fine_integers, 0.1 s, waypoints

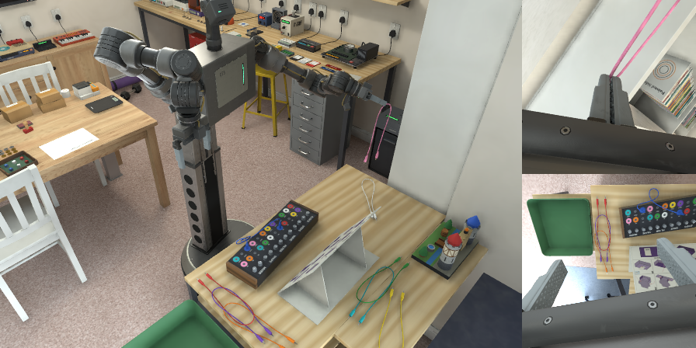R 372 -512 1388, 0 0 -100, 0 100 0, 110. L 693 314 1285, 88 29 -36, -43 80 -41, 2. Base. Camera 1124 -1244 2115, -44 65 -62, 83 55 -2
37179,-51178,138819,-3,-31413,6,11000,69261,31365,128453,-7350,18008,-910,168,0,0,0

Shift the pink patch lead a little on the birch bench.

37195,-51234,138805,-3,-31415,-1,11000,69260,31287,130974,-7310,17833,-892,0,1,0,-1
